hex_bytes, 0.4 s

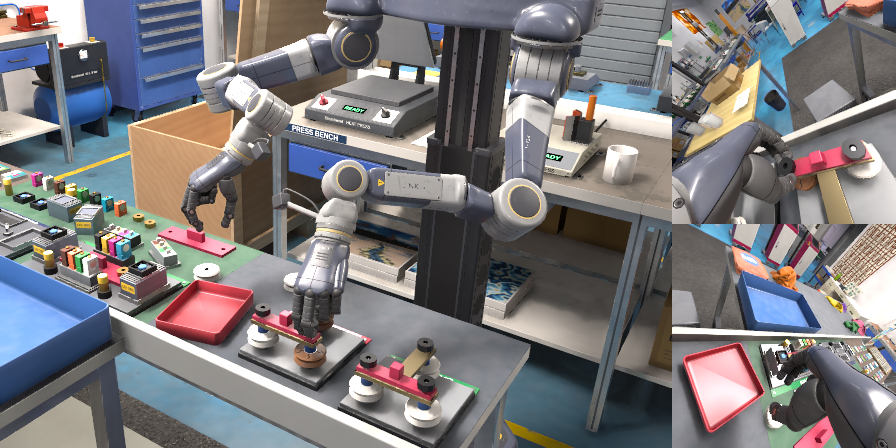R -220 581 1223, 0 100 0, -97 0 -22, 33, tips 15 23 124, 24 71 126, 6 70 125, -10 40 66, -21 39 59. L -22 642 976, 0 100 0, 30 0 95, 18, tips 15 -30 124, 24 -63 125, 6 -64 125, -9 -40 62, -21 -40 55. Base. Camera 746, 1 43 90, 100 -3 0

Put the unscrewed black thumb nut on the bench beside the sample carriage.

7FF802801800800800A898008008008008008008008008008008008008008008008067FD7D9800800800F7980A7C77F37FF80E7FF8038107F97FF7F47D97F87F97E0800800800
